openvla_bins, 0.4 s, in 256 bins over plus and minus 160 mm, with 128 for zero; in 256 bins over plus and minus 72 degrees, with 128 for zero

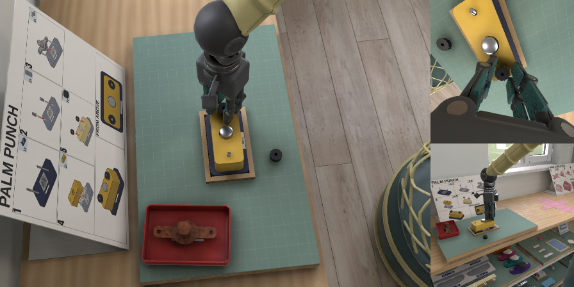R 17 -74 1000, 3 45 89, -81 -51 28, 28. Camera 964, -3 -45 -89

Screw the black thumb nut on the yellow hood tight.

128 128 128 125 90 52 64
